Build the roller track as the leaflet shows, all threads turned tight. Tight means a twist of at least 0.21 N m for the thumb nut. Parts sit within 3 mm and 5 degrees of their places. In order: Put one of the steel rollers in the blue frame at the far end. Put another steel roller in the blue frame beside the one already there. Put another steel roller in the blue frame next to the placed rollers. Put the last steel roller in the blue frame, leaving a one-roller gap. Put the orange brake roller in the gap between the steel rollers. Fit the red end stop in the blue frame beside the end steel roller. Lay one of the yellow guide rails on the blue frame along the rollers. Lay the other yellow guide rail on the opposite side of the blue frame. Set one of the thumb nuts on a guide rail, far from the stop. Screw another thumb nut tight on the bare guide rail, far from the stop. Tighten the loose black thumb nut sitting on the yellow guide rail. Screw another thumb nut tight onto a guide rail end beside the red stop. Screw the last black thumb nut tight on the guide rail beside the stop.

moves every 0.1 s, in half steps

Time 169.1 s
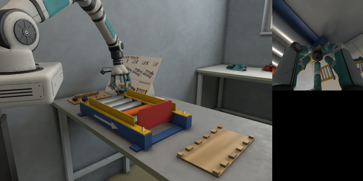C514 R479572533510599488578500562039t500473646i526491646m516523647r484522646l474491646e442449464

R499496497490398512500
R499498497490396512500
R499500497490396512500l498501501
R499498497490398512500
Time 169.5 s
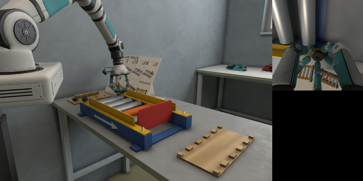C514 R479572533510599488513510599039t500473646i526491646m516523647r484522646l474491646e442449463

R498496499490398512500
R498496499490396512500
R499498497490396512500
R499498497490396512500
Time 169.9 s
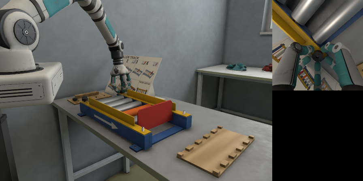C514 R479572533510599488440515579039t500473646i526491646m516523647r484522646l474491647e442449463

R498498496491396511500
R498498496491398511500
R498498499488398511500
R498498499488396511500
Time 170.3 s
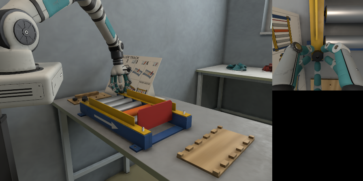C514 R479572533510599488402512514039t500473646i526491646m516523647r484522646l474491647e442449464

R499498497490396512500
R499498497490398512500
R499498497490398512500
R499498497491408511500i501498501
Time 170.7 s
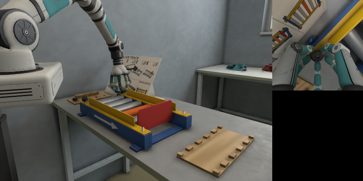C514 R479572533510599488419501441039t500473646i525492646m516523647r484522646l474491647e442449464

R499498497494426510500
R498498499497454505500
R499498497499480502500
hold
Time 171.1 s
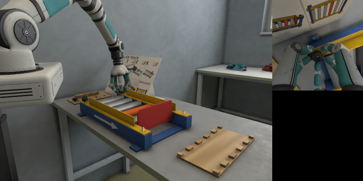C514 R479572533510599488446495416039t500473646i526491647m516523647r484522646l474491647e442449464

hold
Rm500499500l501500500
Rt500504500i496502500m497497500r502497500l504501500
Rm497496500r503496500l505502500
R498498499500506500500t500504500i495502500m497496500l505502500
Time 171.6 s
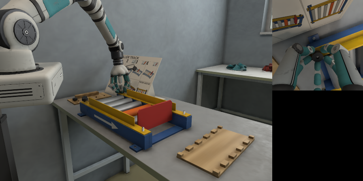C514 R479572533510599488446495416033t500476646i523493647m514520647r486520647l477492647e442449464

R498498499502528497500t500504500i495502500m497496500r503496500l505502500
R499498497507554493500t500504500i495501500m497496500r503496500l505502500
R498496496509578489500t500504500i495501500m497495500r503496500l505502500
R498496496509596489500t500501500i498501499m499498499r501499499l502500499
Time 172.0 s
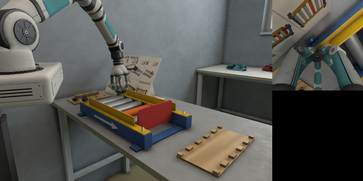C514 R479572533510599488415503448027t500478647i520493648m513517648r488517647l480494648e442449463

R499498497510602488500t500507496i490505494m493492494r506491494l511503494
R499498497510602488500t500515491i480508487m487484488r511483488l521506487
R498498499511602486500t500519488i475510482m484479483r515477483l527508482
R498496499511604486500i476510483r514478484
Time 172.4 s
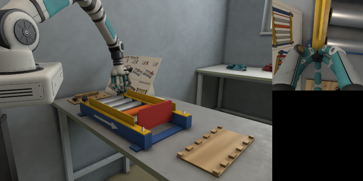C514 R479572533510599488403513522023t500480646i518493646m511515645r490516645l482495646e442449464

R498494499513604487500m485481485r513478485l526507483
R498494499512604489500i477511484m486482486r512478485
R499494497510604488500l526506482
R499494497509604487500
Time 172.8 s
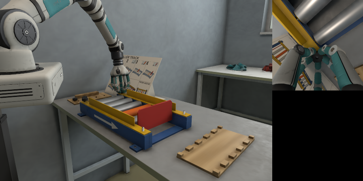C514 R479573533509599488447515584022t500480646i517492645m511514645r490516645l481495647e442449464

R499494497510604485500i479512485m486483487r511478485l527506482
R499494497511602486500
R499494497511602486500
R499494497510604485500t500518489i480511487m488483488r512478484l528506480
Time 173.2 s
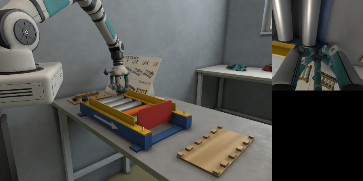C514 R478573533509599488521509597023t500480646i516493644m510515644r488516646l481494647e442449464

R501494498510604485500
R499494497510604485500i481511488m489482488r513477483
R500494496510604485500
R500494496510604485500i482511489r513476483l529507480
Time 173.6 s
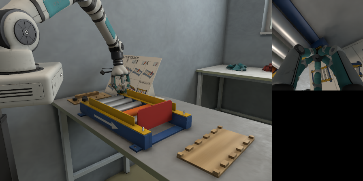C514 R479573533509599488583499556023t500481645i516493644m511515645r489517646l481495647e442449464

R500494496509604487500
R499494497509604487500m487482488r511474482l529505480
R499494497510604485500t500516491i483514489m485483488l530502480
R498494496510604485500i484517489m483485488r507471482l530500480
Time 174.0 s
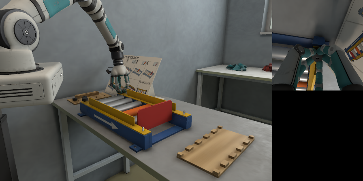C514 R479573533509599488598489483022t500482645i514489644m515512645r493519646l481499647e443449464

R498494496509602487500i485519489m481487487r505470481l531497479
R499494497506580490500i486521489m479488487r504469481l531495480
R500498500498462503500i486524488m476490486l531491480
Ri487526488m474491486l530489481
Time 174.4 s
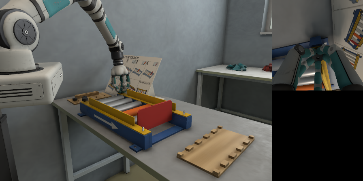C514 R479572533509599489593487464022t500482645i515490644m514513646r488515646l481498646e443449463

R498498499
hold
Rr513475481l532495480
R498498496498508499500
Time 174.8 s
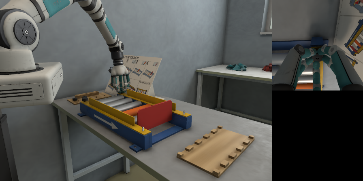C514 R479572533509599489596488473022t500482645i515492644m512514646r485514646l481496646e443449463

R499498494498518496500
R499498494498524496500r514475481l532493479
R499498494500526496500
R499498494502522497500m476488485l532492479
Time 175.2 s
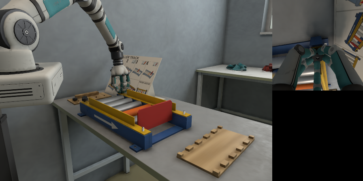C514 R479572533510599488591486460022t500482645i515490644m514513646r487515646l481496646e442449464

hold
Rt499515492m474490485r512474480
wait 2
Rt500508496i492512495m487493493r507485491l518497491
Rt500500499i499500500m500499500r500500501l501500500
Rt500499500i501500500m500501500r499500500l499500500
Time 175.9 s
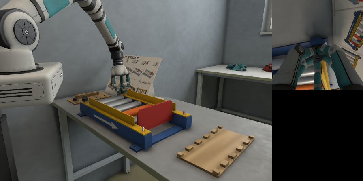C514 R479572533510599488590486458025t500481645i516489645m516513646r488517647l480498647e442449464

R498496496498504499500r499500500
R498482496t500500499i501502500m499501500r499500499l500498500
R498466496498498499500t500499499i501502499m499501499l499498499
R494452491500482500500t500496500i503501500m501503499r498503500l496498500
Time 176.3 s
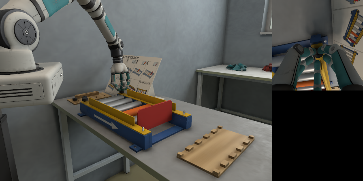C514 R478568532510599487590485459026t500480644i517490645m515515646r487517646l479496646e442447463

R485450486502460501500i504500500m502504500r497504500l495498500
R475458477502430501500t500496501i506501501m501505500l496497500
R467470470501408503500t500497501i505502501m500504500r499503500l498497500
R465480466500398504500i504502501m499503500
